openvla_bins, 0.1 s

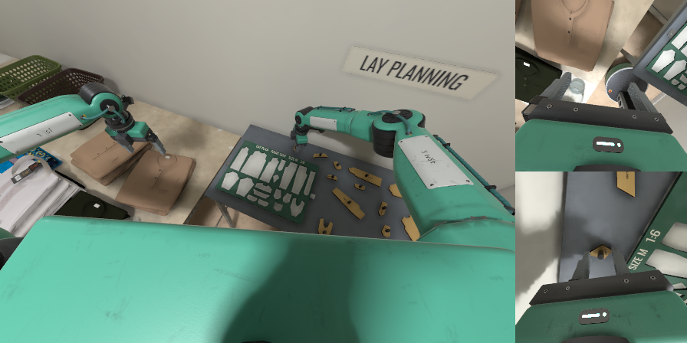R 208 -131 924, 0 51 86, 7 86 -51, 40. L -406 -78 628, 0 52 86, 100 6 -4, 110. Base. Camera 747, 0 -52 -86

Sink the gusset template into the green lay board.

128 128 128 128 128 128 0 128 128 128 128 128 128 255 128 128 128
